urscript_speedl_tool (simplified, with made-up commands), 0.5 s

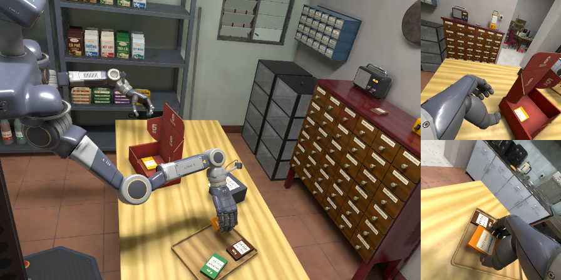R 175 830 832, 0 100 0, 52 0 -85, 50, tips 16 13 124, 21 78 125, 4 78 125, -12 78 122, -27 90 109. L -222 728 1385, 30 64 -71, -92 0 -39, 45, tips 15 -17 124, 21 -76 125, 4 -77 125, -13 -77 122, -27 -79 109. Base. Camera 1727, 8 51 86, 99 -15 0

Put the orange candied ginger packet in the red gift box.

right: speedl(in_tool([-0.058, -0.101, -0.035, 0.00, 0.00, -0.63]), a=5)
right: rq_move(160)
right: set_thumb([0.000, 0.000, 0.000])
right: set_index([0.000, 0.000, 0.000])
right: set_middle([0.000, 0.000, 0.000])
right: set_ring([0.000, 0.000, 0.000])
right: set_little([0.000, 0.000, 0.000])
left: speedl(in_tool([0.000, 0.000, 0.000, 0.00, 0.00, 0.00]), a=5)
left: rq_move(136)
left: set_thumb([0.000, 0.000, 0.000])
left: set_index([0.000, 0.000, 0.000])
left: set_middle([0.000, 0.000, 0.000])
left: set_ring([0.000, 0.000, 0.000])
left: set_little([0.000, 0.000, 0.000])
set_base([0.000, 0.000, 0.000])
